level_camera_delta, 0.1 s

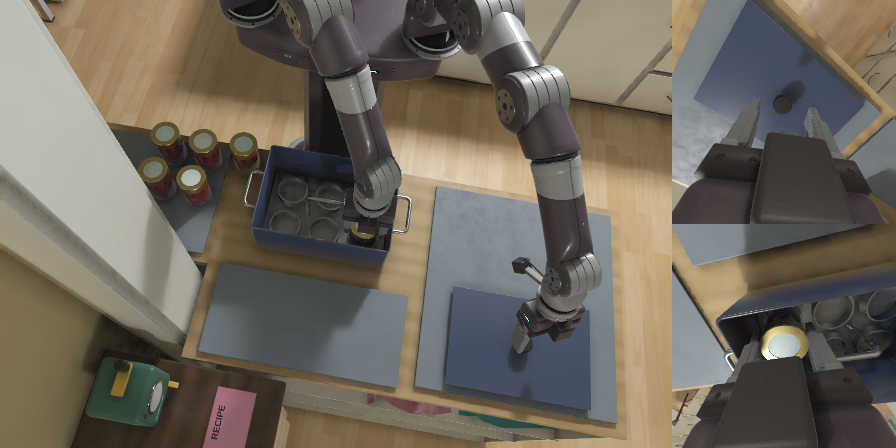R 103 999 416, 0 100 0, -99 0 17, 59. L 418 978 190, 8 96 -26, -95 0 -30, 65. Base. Camera 1080, 4 92 39, 100 -4 0

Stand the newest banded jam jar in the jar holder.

R500502501500500500510 L500500500 B500500500
